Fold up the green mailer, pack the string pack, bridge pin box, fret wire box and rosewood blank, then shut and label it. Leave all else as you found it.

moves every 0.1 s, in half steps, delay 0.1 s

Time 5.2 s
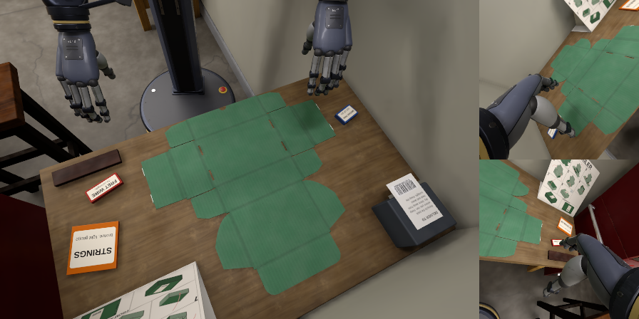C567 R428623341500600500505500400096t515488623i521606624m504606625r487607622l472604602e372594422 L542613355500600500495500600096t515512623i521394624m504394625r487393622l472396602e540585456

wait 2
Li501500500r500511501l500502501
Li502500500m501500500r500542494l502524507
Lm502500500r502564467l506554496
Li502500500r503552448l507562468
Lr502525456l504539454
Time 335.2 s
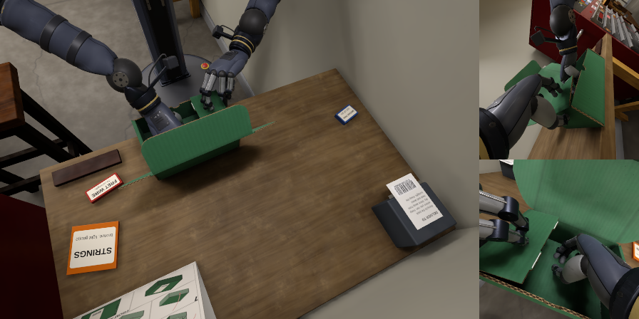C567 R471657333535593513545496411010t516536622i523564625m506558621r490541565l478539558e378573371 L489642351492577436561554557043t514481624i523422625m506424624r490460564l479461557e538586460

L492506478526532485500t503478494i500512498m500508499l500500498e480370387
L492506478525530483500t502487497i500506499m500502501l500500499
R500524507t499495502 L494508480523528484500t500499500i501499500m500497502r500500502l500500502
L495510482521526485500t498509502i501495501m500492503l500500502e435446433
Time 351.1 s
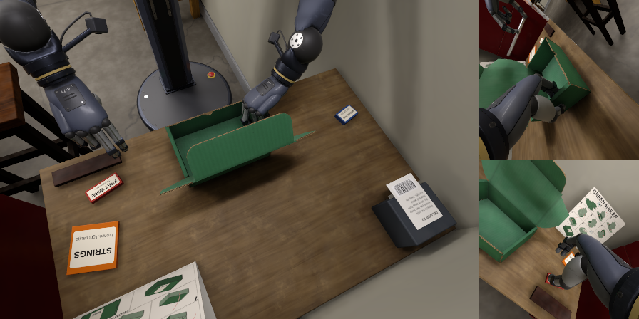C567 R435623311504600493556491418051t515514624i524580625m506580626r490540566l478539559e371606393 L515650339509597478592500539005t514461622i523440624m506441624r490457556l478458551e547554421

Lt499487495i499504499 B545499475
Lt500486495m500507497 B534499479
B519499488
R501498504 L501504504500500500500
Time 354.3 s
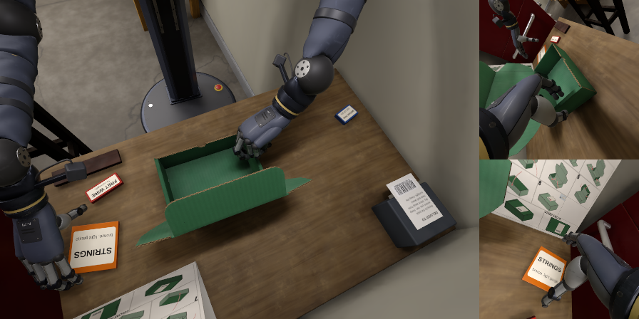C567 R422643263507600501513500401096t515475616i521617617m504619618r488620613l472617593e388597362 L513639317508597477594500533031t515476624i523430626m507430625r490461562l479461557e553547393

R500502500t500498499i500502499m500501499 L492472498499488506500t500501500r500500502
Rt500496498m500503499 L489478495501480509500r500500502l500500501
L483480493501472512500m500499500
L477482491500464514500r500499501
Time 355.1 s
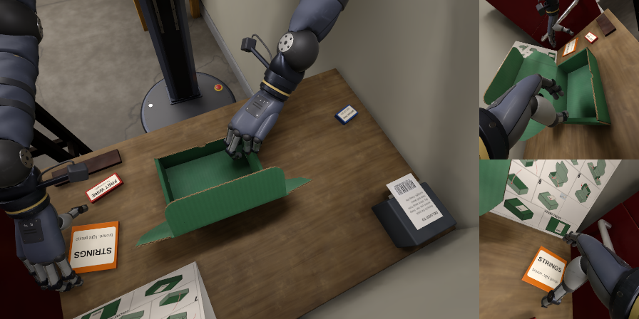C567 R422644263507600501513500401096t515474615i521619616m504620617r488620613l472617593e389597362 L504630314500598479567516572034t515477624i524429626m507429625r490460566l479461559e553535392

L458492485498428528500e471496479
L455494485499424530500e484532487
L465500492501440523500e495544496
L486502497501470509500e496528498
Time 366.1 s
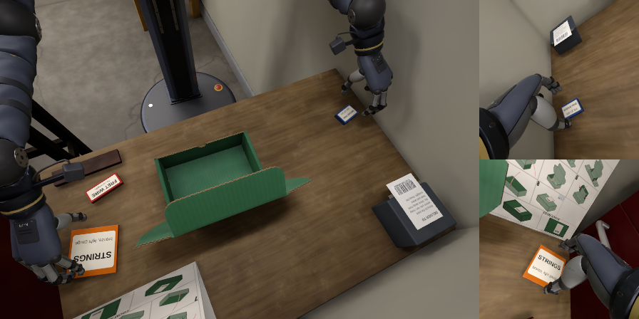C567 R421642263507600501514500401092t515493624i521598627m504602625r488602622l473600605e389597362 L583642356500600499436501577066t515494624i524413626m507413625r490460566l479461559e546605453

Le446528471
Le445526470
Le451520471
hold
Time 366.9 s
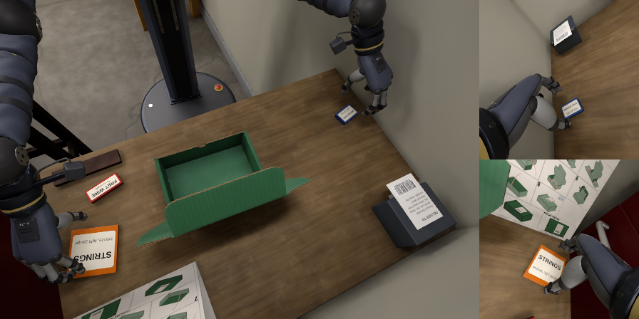C567 R422642263507600501514500401092t515492624i521597627m504602625r488602622l473600605e388597362 L583642357500600499437500577066t515494624i524413626m507413625r490460566l479461559e532611445

R501514497t500493498i500512496m500508499r500508498l500505497
R503526493t500485493i500519491m500516493r500515493l499515489
R503532493t500483491i500519490m500517492r500513494
R503530493t499488493i501513492r500509495
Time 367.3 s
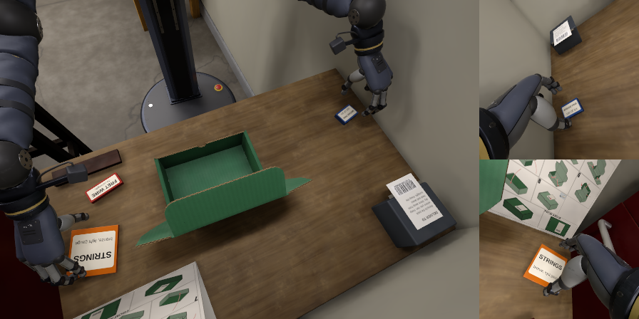C567 R422645262507600501514500401096t515486622i521606624m504609623r488609620l473604602e389597362 L583642356500600499437501577066t515494624i524413626m507413625r490460566l479461559e532611445

R501530494t498495496i501507494r500506496
R499526496t500498499i500503497l499505496
R498524497i500501499l500504497
R501522497l500504497
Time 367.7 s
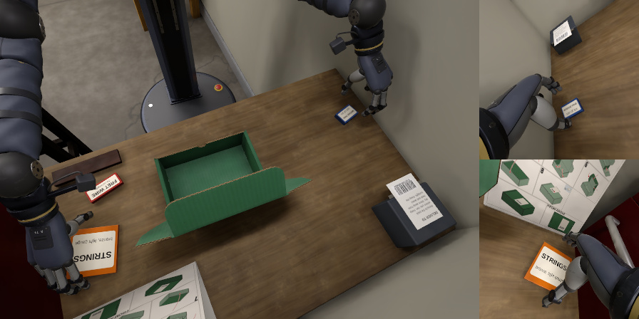C567 R422652261507600501514500401096t514475615i521619616m504620617r488619614l472613596e391596361 L583642356500600499437501577066t515494624i524413626m507413625r490460566l479461559e532611445

R502522499l500502498
R500520500
R500518500
R500516500
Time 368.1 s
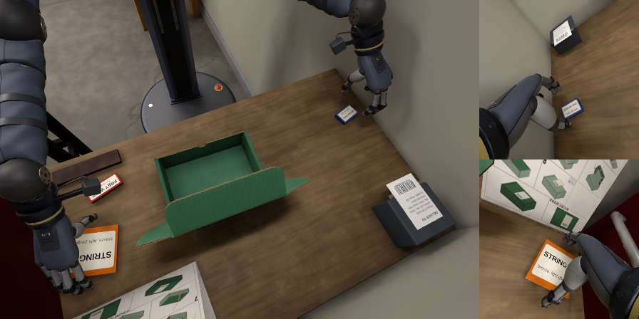C567 R422656260507600501514500401096t515474615i521619616m504620617r488620613l472616594e393595360 L583642356500600499437500577066t515494624i524413626m507413625r490460566l479461559e532611445

R500516500
R500512500
R500506500
hold
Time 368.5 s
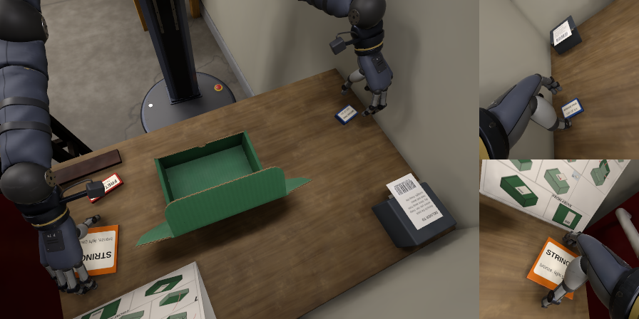C567 R422660260507600501514500401096t515474615i521619616m504620617r488620613l472616594e394595359 L583642356500600499437500577066t515494624i524413626m507413625r490460566l479461559e532611445

hold
Rt500507504i500493505m500492506r500492505l500492506
Rt500512507i500489507m500488507r500489507l500489508
Ri500488507m500487507r500489507l500489508
Rt500507504i500488506m500485505r500489505l499494504
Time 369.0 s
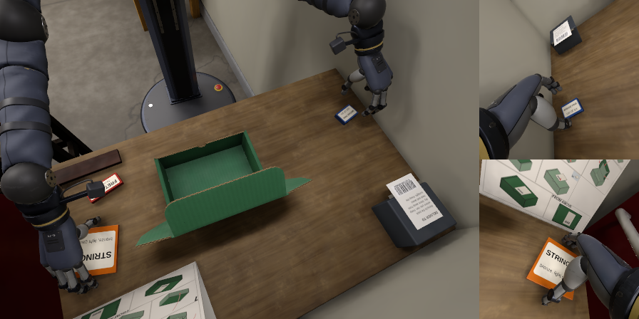C567 R422659260507600500514499401096t515479619i521614620m504617620r488614617l473607600e394595359 L583642356500600499437501577066t515494624i524413626m507413625r490460566l479461559e532611445

R498508504t500508503i500496502r500496502
Ri500497502m500493503r500496501
Rt500502501i500496501m500494502r500497500
Ri500501500
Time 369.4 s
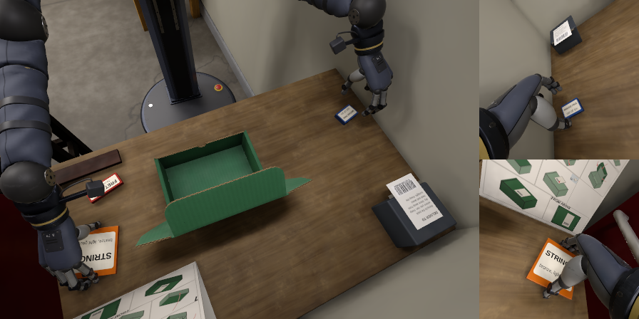C567 R422659260507600499514498401096t515486622i521605625m504610624r488605621l472601604e394595359 L583642357500600499437501577066t515494624i524413626m507413625r490460566l479461559e532611445

Ri500502499m500493501r499500500
R498510504r500501500
hold
R499508506i500501500m500495502
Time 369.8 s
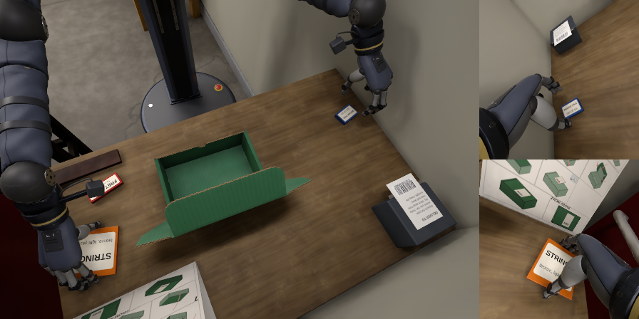C567 R422659260507600499514498401096t515486622i521606624m504610624r487605621l472601604e394595359 L583642357500600499437501577066t515494624i524413626m507413625r490460566l479461559e532611445

Ri500501500
R498508504
Rm500494501
hold
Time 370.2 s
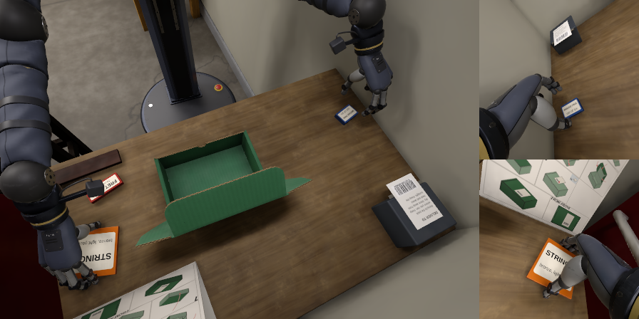C567 R422658260507600499514498401096t515486623i521608624m504609624r488605621l472601604e394595360 L583642357500600499437501577066t515494624i524413626m507413625r490460566l479461559e532611445

R498510504
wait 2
R498512504
Rt500504501i500497501m500499500r500499500
Rt500508503i500495502m500498501r500498501
Rt500513503i500493502m500497501
R498510504m500496501r500497501
Rt500513504i500493503m500493502r500498501l500499501
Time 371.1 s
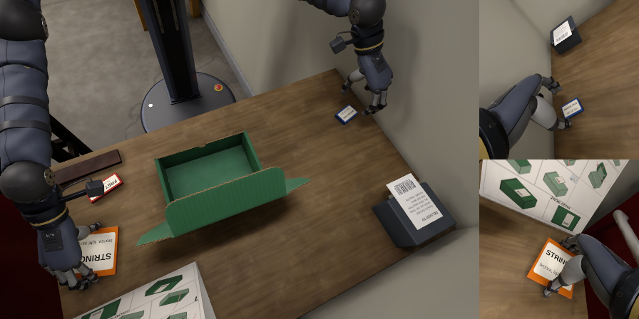C567 R422658260507600499514498401096t515488623i521605624m504609624r488605622l472601604e394595359 L583642357500600499437501577066t515494624i524413626m507413625r490460566l479461559e532611445

hold
hold
Rt500509503m500495501r500498500
hold
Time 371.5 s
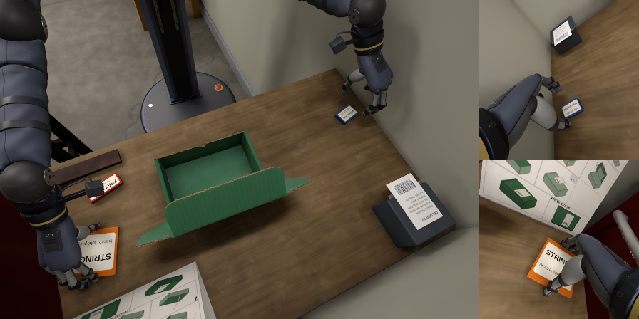C567 R422658260507600499514498401096t515489623i521605625m504608624r488605622l472600605e394595359 L583642357500600499437501577066t515494624i524413626m507413625r490460566l479461559e532611445

hold
R499510506
hold
R498512504
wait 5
R499514506
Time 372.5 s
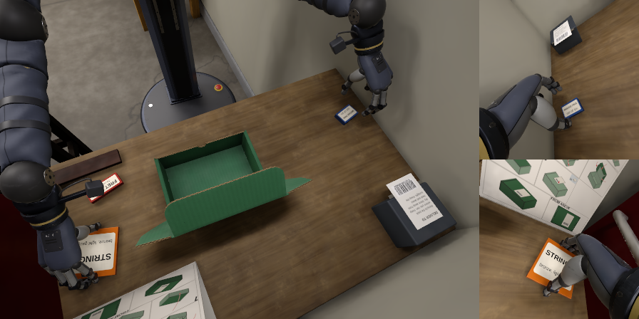C567 R422658260507600499513498401096t515489623i521605625m504607624r488605621l472600605e394595359 L583642357500600499437501577066t515494624i524413626m507413625r490460566l479461559e532611445

R499516506
R499518506
R499520506
hold
R499522506t500511503i499495502m500497501r500498501
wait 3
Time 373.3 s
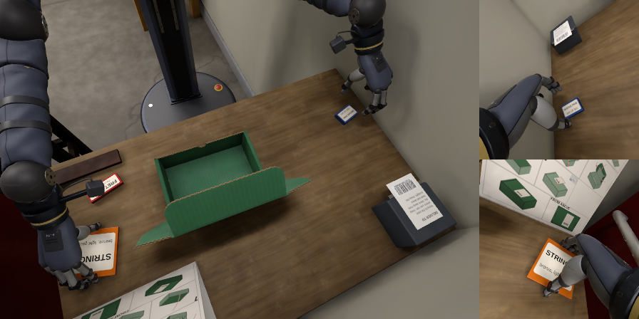C567 R422658260507600498513497401096t515488623i521605625m504607624r488605622l472600605e394595359 L583642357500600499437501577066t515494624i524413626m507413625r490460566l479461559e532611445

hold
R498510501503500501500
R498514504506500501500
R496512505
R497510507
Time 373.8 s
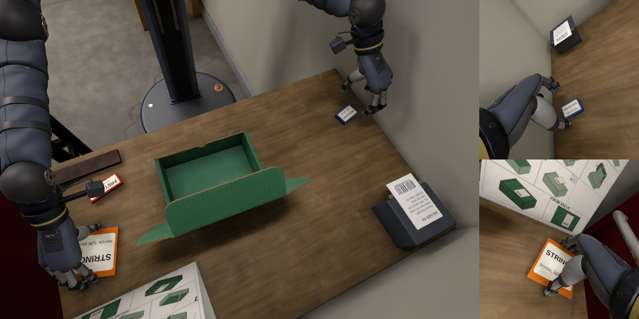C567 R422658260507600499513498401096t515489623i521605624m504607624r488605622l472600605e394595359 L583642357500600499437501577066t515494624i524413626m507413625r490460566l479461559e532611445

R499506506504500499500
R498504504
R498500504
R498496504
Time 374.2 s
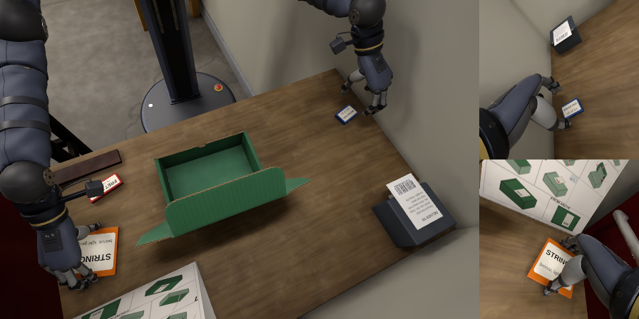C567 R422658260507600500513499401096t515489624i521605624m504607625r488605622l472600605e393595360 L583642356500600499437500577066t515494624i524413626m507413625r490460566l479461559e532611445

R499490503i500493502r500498500
R500484500
R500480500t500512503i500492503
R500480500
